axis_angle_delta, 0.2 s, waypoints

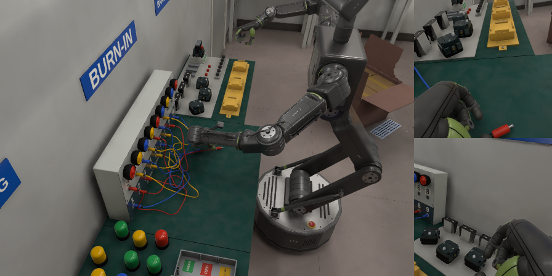R 440 -329 238, 13 55 -82, 92 24 31, 10, tips 18 29 106, 18 65 108, 7 43 74, -10 41 66, -21 39 59. L 474 257 29, -40 -18 -90, -41 91 -1, 10, tips 18 -29 107, 18 -65 108, 6 -44 74, -10 -40 66, -21 -39 60. Base. Camera 283 1298 1030, 15 -72 -67, -98 -21 1

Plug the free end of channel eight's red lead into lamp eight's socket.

right position: 0.0 0.0 0.0; gripper: 1.0; thumb: 0.0 0.0 0.0; index: 0.0 0.0 0.0; middle: 0.0 0.0 0.0; ring: 0.0 -0.1 0.1; little: 0.1 0.0 -0.1
left position: -0.7 -0.2 -0.7; rotation: 0.02 0.04 1.00 1.5; gripper: 1.0; thumb: 0.1 0.1 0.0; index: 0.0 0.0 0.0; middle: 0.0 0.0 0.0; ring: 0.0 0.0 0.0; little: 0.0 0.0 0.0
base: 0.0 0.0 0.0
